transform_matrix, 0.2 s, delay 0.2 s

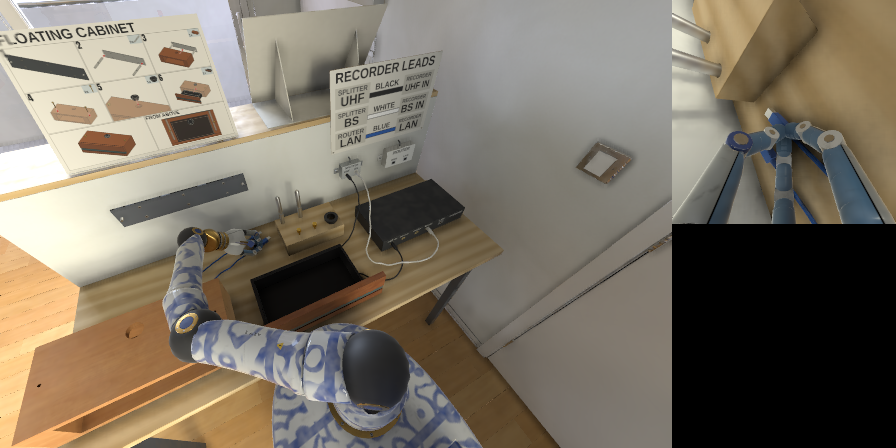R 652 20 800, 14 -69 -71, -14 70 -70, 0, tips 0 -6 146, 8 4 146, -8 4 146. Base. Camera 5 108 1567, 55 -37 -75, -55 -83 0
matrix: -0.980 -0.138 0.144 0.652 -0.199 0.696 -0.689 0.020 -0.005 -0.704 -0.710 0.800; gripper: 0.000; thumb: 0.000 -0.006 0.146; index: 0.008 0.004 0.146; middle: -0.008 0.004 0.146
base: 0.000 0.000 0.000

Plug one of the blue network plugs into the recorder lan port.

matrix: -0.980 -0.138 0.144 0.652 -0.199 0.696 -0.689 0.020 -0.005 -0.704 -0.710 0.818; thumb: 0.000 0.002 0.143; index: -0.002 -0.001 0.141; middle: 0.001 -0.001 0.141
